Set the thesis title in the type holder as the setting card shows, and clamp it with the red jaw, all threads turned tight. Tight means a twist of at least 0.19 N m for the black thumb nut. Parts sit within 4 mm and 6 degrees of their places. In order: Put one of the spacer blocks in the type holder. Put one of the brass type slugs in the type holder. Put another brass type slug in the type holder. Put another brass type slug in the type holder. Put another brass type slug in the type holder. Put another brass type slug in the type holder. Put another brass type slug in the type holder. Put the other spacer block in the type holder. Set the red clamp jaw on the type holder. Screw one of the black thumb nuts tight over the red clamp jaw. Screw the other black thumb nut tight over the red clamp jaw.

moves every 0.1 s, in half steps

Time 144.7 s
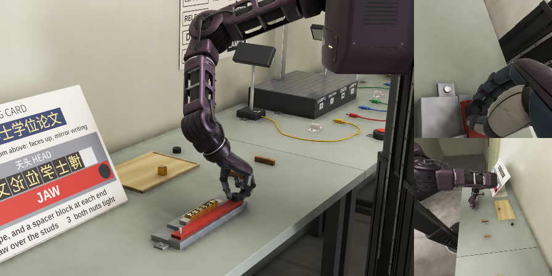C518 R520654608500600499597500525016t513525604i519553605m505553605r492534553l482533548e504566647

Rt503531486i499484494m500485493r500500498
Rt504534483i498482493m501484492r500500498l500500498
R504498499500504500500t504533484i496484494r500500498l500500498
R504498499500518500500t503531485i496486494m500486493r500500498
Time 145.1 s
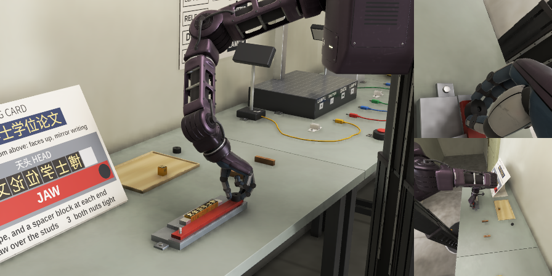C518 R520654608500600499597500523016t513524604i520552605m505553605r492534550l482533545e504566647

R504498499500536500500t502529487i496487495m500487494r500500498l500501498
R502498498500546500500t502528488r500501498
R503498496500548500500i498488495m499487494
R503498496500548500500t506527489i498488496l500501499
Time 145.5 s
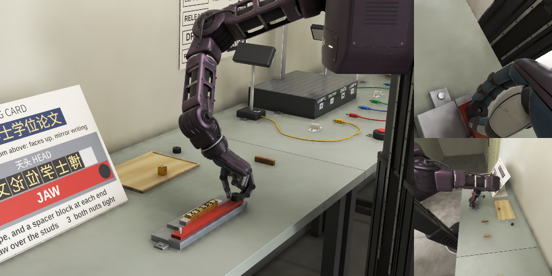C518 R520654608500600500600500492016t509524604i520552605m506554605r492535548l482534543e506566654

R503498495500548500500t508527489r500501499
R503498495500548500500i498489496
R503498495500548500500t509526490
R503498496500548500500i498490496r499501500
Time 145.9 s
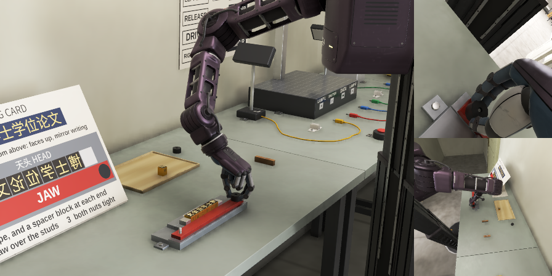C518 R520654608500600500592500460016t508524604i521551605m506554605r492535547l482535543e509567661

R503498496498548500500
R501498496498548500500t511525491
R501498496500544500500i498492497m499487494e513492529
R501498496500530500500t513525490
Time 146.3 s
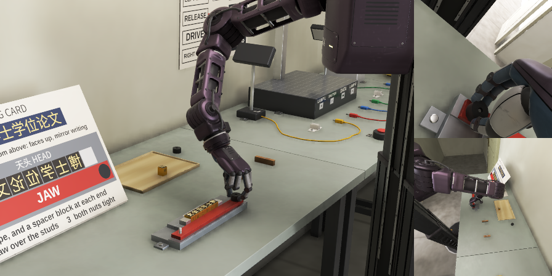C518 R520654608500600500575500434015t507525604i521550604m506554605r491536547l482535543e512566668

Rt514524490i497492497
hold
Rt515525490i497491497m498486494
Rt515527489i497490496
